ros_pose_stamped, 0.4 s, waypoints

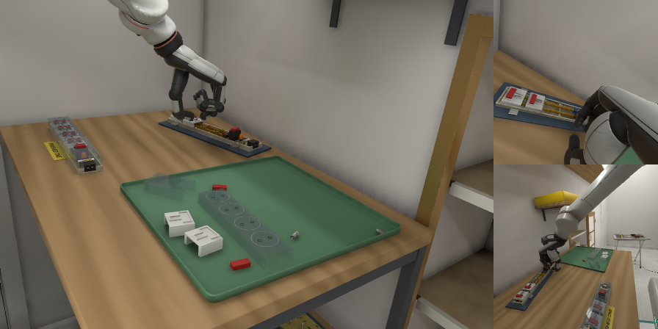R 640 121 64, 1 1 -100, 100 -7 1, 4, tips 24 48 155, 26 84 157, 9 62 105, -14 57 94, -30 56 84. Camera 207 -762 365, 51 77 -38, 85 -53 8
pose: {position: {x: 0.6404, y: 0.1215, z: 0.0636}, orientation: {x: -0.731, y: -0.683, z: -0.009, w: 0.002}}
gripper: {position: 0.0039}
thumb: {thumb_x: 0.0244, thumb_y: 0.0477, thumb_z: 0.1547}
index: {index_x: 0.0259, index_y: 0.0843, index_z: 0.1570}
middle: {middle_x: 0.0092, middle_y: 0.0616, middle_z: 0.1049}
ring: {ring_x: -0.0138, ring_y: 0.0570, ring_z: 0.0942}
little: {little_x: -0.0305, little_y: 0.0558, little_z: 0.0845}

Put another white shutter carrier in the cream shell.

pose: {position: {x: 0.5723, y: -0.0109, z: 0.0659}, orientation: {x: -0.864, y: -0.503, z: 0.001, w: 0.002}}
gripper: {position: 0.0006}
thumb: {thumb_x: 0.0244, thumb_y: 0.0490, thumb_z: 0.1547}
index: {index_x: 0.0258, index_y: 0.0832, index_z: 0.1560}
middle: {middle_x: 0.0092, middle_y: 0.0615, middle_z: 0.1049}
ring: {ring_x: -0.0139, ring_y: 0.0574, ring_z: 0.0939}
little: {little_x: -0.0303, little_y: 0.0559, little_z: 0.0845}
